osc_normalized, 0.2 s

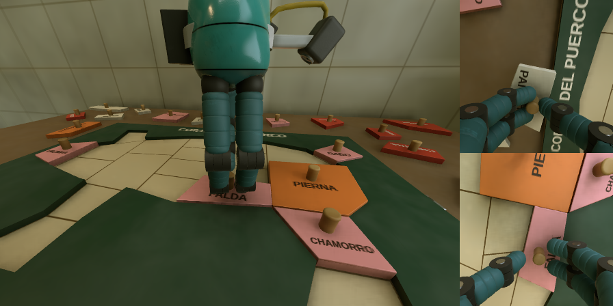R 335 0 38, -1 0 -100, -100 -8 1, 20, tips 0 -19 145, 12 18 147, -12 18 147. L 564 -8 82, -1 -1 -100, -99 13 1, 2, tips 0 10 145, 12 -9 147, -12 -10 146. Base. Head 0 28. Camera 193 0 134, 88 0 -47, 0 -100 0

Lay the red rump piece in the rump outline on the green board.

[0.018, -0.029, 0.148, 0.000, 0.001, -0.007, 0.67, 0.000, 0.000, 0.000, 0.000, 0.000, 0.000, 0.000, 0.000, 0.000, -0.087, 0.081, 0.015, -0.001, -0.005, -0.391, 1.00, 0.000, 0.000, 0.000, 0.000, 0.000, 0.000, 0.000, 0.000, 0.000, 0.000, 0.000, 0.000, 0.000, 0.000]
